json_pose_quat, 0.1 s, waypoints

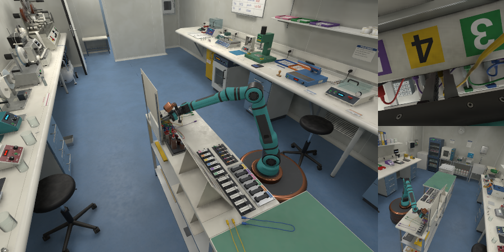R 855 -444 73, 96 6 -27, -7 100 0, 11. Camera 1104 882 981, -28 -76 -59, -94 35 -1
{"arm": {"position": [0.855, -0.444, 0.073], "rotation": [0.602, -0.027, 0.798, 0.020], "gripper": 0.011}}

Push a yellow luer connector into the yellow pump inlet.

{"arm": {"position": [0.855, -0.444, 0.061], "rotation": [0.592, -0.025, 0.805, 0.023], "gripper": 0.000}}
